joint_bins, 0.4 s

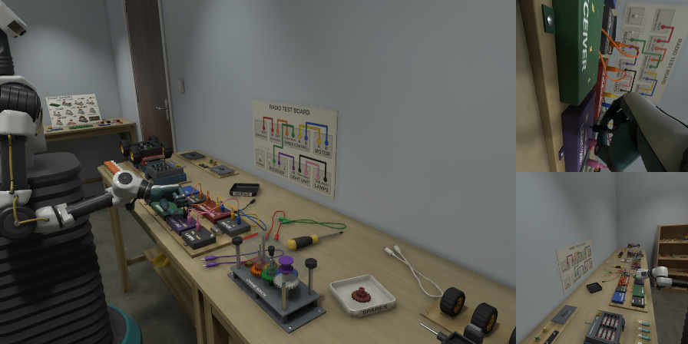R joints -15 15 114 -34 -45 -11, 411 -401 54, 29 -79 -55, 95 30 8, 0, tips 15 36 106, 18 57 108, 6 45 63, -10 43 56, -22 42 51. Torso joints 341. Base. Camera 26 -1403 533, 53 79 -31, 82 -57 -3

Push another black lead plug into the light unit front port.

125 130 122 123 135 137 1 128 128 128 128 128 128 128 128 128 128 128 128 128 128 128 128 128 128 128
